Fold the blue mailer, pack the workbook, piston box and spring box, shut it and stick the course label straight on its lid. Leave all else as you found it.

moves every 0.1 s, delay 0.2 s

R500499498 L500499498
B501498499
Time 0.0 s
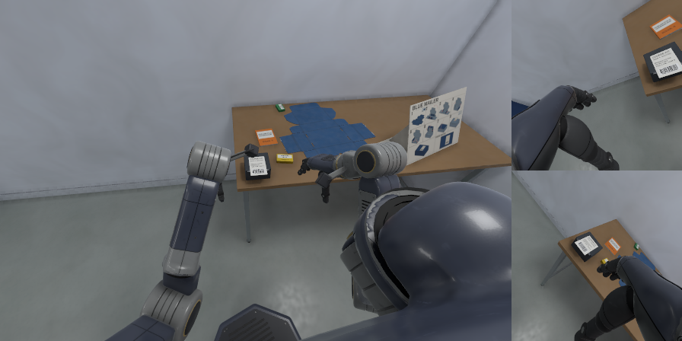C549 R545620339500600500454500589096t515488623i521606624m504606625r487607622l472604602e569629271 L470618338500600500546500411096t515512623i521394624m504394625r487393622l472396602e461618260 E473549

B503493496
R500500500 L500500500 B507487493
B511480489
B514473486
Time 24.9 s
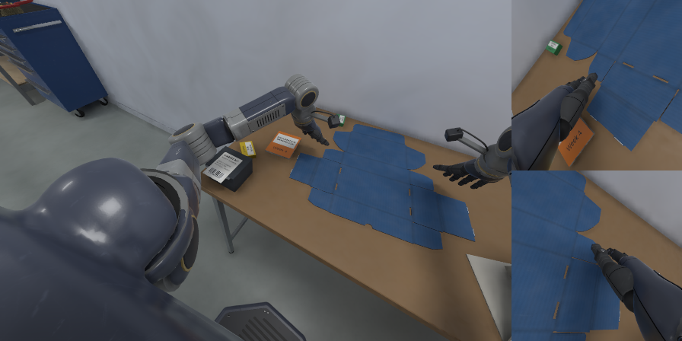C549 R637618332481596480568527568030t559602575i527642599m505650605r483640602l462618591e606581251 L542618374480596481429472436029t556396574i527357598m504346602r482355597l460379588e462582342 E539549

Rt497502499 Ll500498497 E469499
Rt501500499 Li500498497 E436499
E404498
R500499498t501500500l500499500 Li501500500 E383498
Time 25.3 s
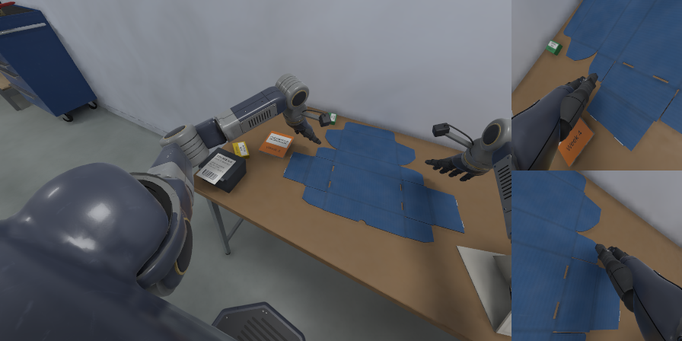C549 R624618346483596478560527575030t556604574i527644597m504653602r483645597l460622587e603581262 L525618377482596479437472428030t556396575i527356596m504346602r482355597l461380589e449582337 E532549

Rt499501500 Li500501501 E376497
E385497
Rl500503496 E410498
E445499
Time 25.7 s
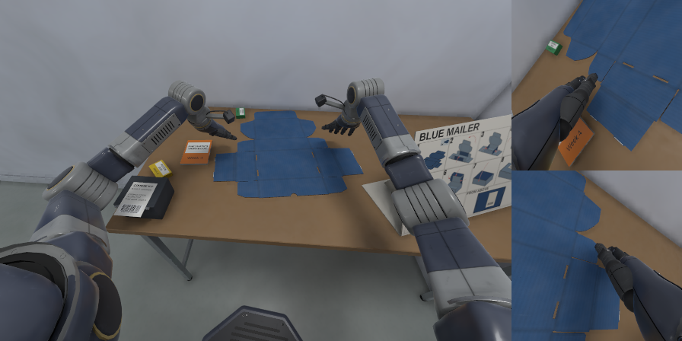C548 R550618391496596473515527595030t556604574i527644597m504653602r483645597l461619590e573581308 L449618369495596473481472406030t556396575i527356597m504346602r482355597l461379588e403583296 E503548

Rl499504495
hold
hold
hold
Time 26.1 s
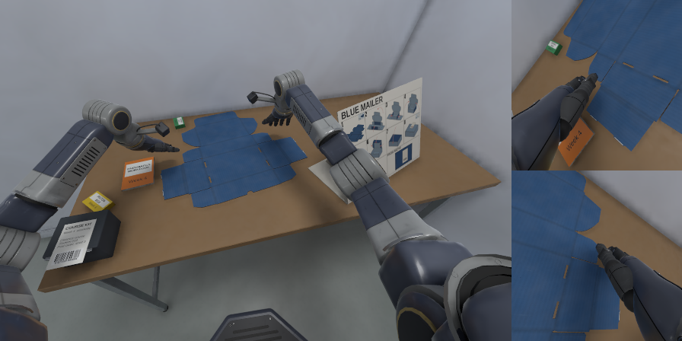C548 R519619397501596473496527596030t556604574i527644597m504653602r483645597l461620589e557581320 L423619357500596472499472404030t556396575i527356597m504346602r482355597l461379588e392583276 E492548

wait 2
Re501496501
Re504492502
Re506489503
R501499499e507487503
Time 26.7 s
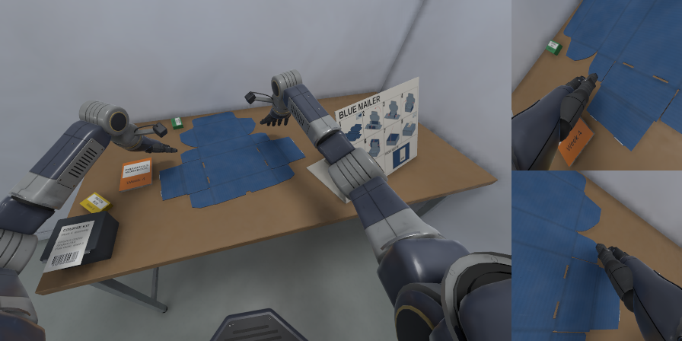C548 R518619397501596473496528596030t556604574i527644597m504653602r483645597l460620588e558580320 L423619356501596472499472404030t556396575i527356597m504346602r482355597l461379588e392583276 E492548

Re507488502
Re506487502
hold
hold
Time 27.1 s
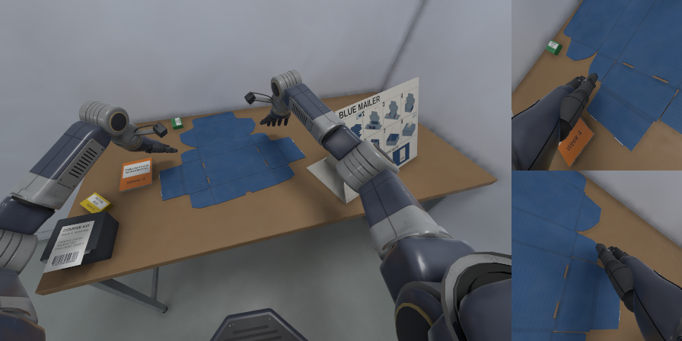C548 R518619397502596473496527596030t556604574i527644596m504653602r483645597l460620588e562575321 L423619356501596472499472404030t556396575i527356597m504346602r482355597l461379588e392583276 E492548

hold
R500517500e497504500 L500517500
R500534500 L501534501e503513497
R500536499 L501536500
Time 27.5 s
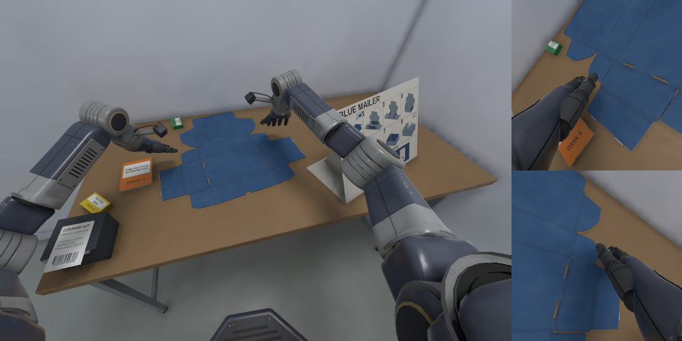C548 R518619398501596473496527596030t556604574i527644596m504653602r483645597l460620588e562575321 L423619357501596473499473404030t556396575i527356597m504346602r482355597l461379588e392584275 E492548

R500528498 L502527499
R500517492 L506516495
R499508487 L510508490
R498502487 L509503485
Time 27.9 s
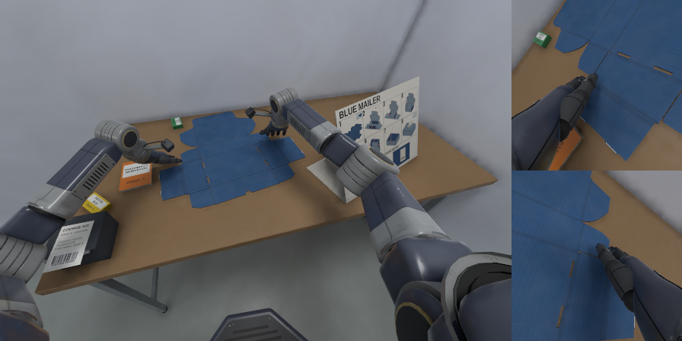C548 R518634397501596472496528596030t556604574i527644596m504653602r483645597l460620588e563581319 L424634356501596472499472404030t556396575i527356597m504346602r482355597l461379588e393589273 E492548

R497501489499500500500 L506501480499500500500
R496500492m500498503 L504500479
R496500492498500500500 L504500479
R496499492m501496504 L504499478498500500500m501503503e495502490
